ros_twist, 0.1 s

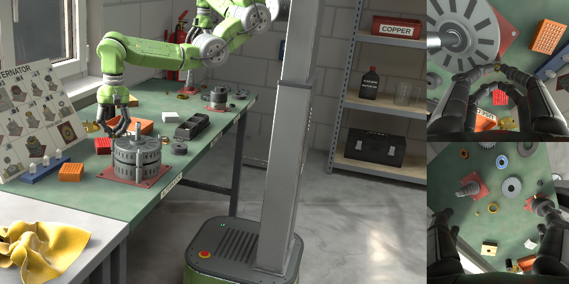R 397 -412 241, 0 0 -100, -87 49 0, 126, tips 19 -83 141, 18 82 142, -18 83 142, -18 -83 141. L 365 475 113, 0 0 -100, 82 57 1, 7, tips 18 10 147, 18 -13 146, -18 -5 145, -18 5 145. Base. Camera -297 1672 614, 26 -90 -36, -95 -30 8

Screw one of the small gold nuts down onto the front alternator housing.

right_twist: {linear: {x: 0.000, y: 0.000, z: 0.000}, angular: {x: 0.00, y: 0.00, z: 0.00}}
right_gripper: {position: 0.126}
right_thumb: {thumb_x: 0.000, thumb_y: 0.000, thumb_z: 0.000}
right_index: {index_x: 0.000, index_y: 0.000, index_z: 0.000}
right_middle: {middle_x: 0.000, middle_y: 0.000, middle_z: 0.000}
right_ring: {ring_x: 0.000, ring_y: 0.000, ring_z: 0.000}
left_twist: {linear: {x: 0.000, y: 0.000, z: 0.000}, angular: {x: 0.00, y: 0.00, z: 0.00}}
left_gripper: {position: 0.000}
left_thumb: {thumb_x: 0.000, thumb_y: 0.000, thumb_z: 0.000}
left_index: {index_x: 0.000, index_y: 0.000, index_z: 0.000}
left_middle: {middle_x: 0.000, middle_y: 0.000, middle_z: 0.000}
left_ring: {ring_x: 0.000, ring_y: 0.000, ring_z: 0.000}
cmd_vel: {linear: {x: 0.000, y: 0.000}, angular: {z: 0.00}}
